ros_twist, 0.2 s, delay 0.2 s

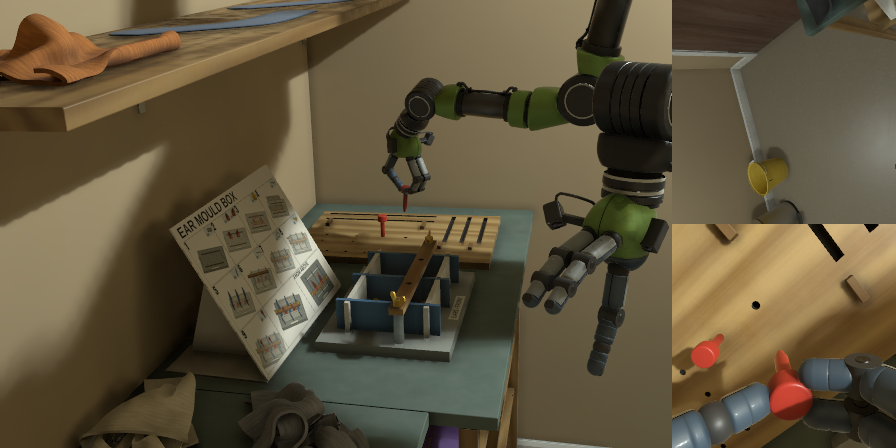R 384 -594 139, 0 0 -100, -35 94 0, 13, tips 0 -14 128, 12 16 131, -12 16 131. L 683 497 325, 66 30 -69, -63 -29 -72, 126, tips 0 75 145, 12 -74 147, -12 -74 147. Base. Camera 1128 1125 690, -30 -90 -31, -94 33 -5

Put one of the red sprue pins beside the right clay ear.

right_twist: {linear: {x: 0.074, y: 0.219, z: 0.010}, angular: {x: 0.00, y: 0.00, z: 0.47}}
right_gripper: {position: 0.000}
right_thumb: {thumb_x: 0.000, thumb_y: 0.000, thumb_z: 0.000}
right_index: {index_x: 0.000, index_y: 0.000, index_z: 0.000}
right_middle: {middle_x: 0.000, middle_y: 0.000, middle_z: 0.000}
left_twist: {linear: {x: 0.000, y: 0.002, z: -0.001}, angular: {x: 0.00, y: 0.00, z: 0.00}}
left_gripper: {position: 0.126}
left_thumb: {thumb_x: 0.000, thumb_y: 0.000, thumb_z: 0.000}
left_index: {index_x: 0.000, index_y: 0.000, index_z: 0.000}
left_middle: {middle_x: 0.000, middle_y: 0.000, middle_z: 0.000}
cmd_vel: {linear: {x: 0.000, y: 0.000}, angular: {z: 0.00}}
